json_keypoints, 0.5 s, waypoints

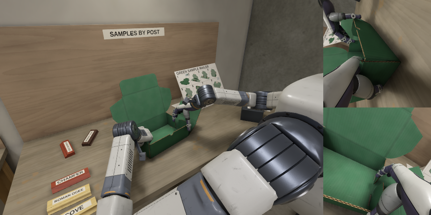R 566 22 68, 6 18 -98, 100 5 7, 96, tips 14 -19 120, 22 93 126, 6 114 121, -12 115 117, -28 112 97. L 565 256 23, 54 10 -84, -13 99 3, 5, tips 12 -36 124, 20 -56 124, 4 -56 125, -12 -56 122, -28 -57 109. Base. Camera -16 465 508, 78 -45 -43, -52 -86 -5
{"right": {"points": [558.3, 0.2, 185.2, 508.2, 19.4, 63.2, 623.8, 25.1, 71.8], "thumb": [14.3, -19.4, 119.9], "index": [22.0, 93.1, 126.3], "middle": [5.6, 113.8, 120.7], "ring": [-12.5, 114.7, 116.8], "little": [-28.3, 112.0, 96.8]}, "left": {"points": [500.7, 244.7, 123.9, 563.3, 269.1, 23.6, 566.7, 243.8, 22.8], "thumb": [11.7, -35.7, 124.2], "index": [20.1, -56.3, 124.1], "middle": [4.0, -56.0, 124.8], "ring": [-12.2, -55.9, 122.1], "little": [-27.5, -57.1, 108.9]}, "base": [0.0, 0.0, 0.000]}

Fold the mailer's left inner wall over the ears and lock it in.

{"right": {"points": [509.9, 14.9, 204.1, 494.4, 37.6, 73.7, 603.3, 43.0, 113.2], "thumb": [14.6, -17.4, 120.8], "index": [21.9, 93.3, 126.2], "middle": [5.8, 113.7, 120.7], "ring": [-12.4, 114.7, 116.7], "little": [-27.8, 111.8, 96.6]}, "left": {"points": [502.8, 243.1, 124.5, 565.1, 266.9, 24.2, 569.0, 247.2, 24.0], "thumb": [13.6, -58.0, 115.2], "index": [20.4, -47.3, 120.3], "middle": [4.8, -50.7, 121.5], "ring": [-12.2, -52.9, 121.1], "little": [-27.6, -57.0, 108.9]}, "base": [0.0, -0.1, 0.000]}
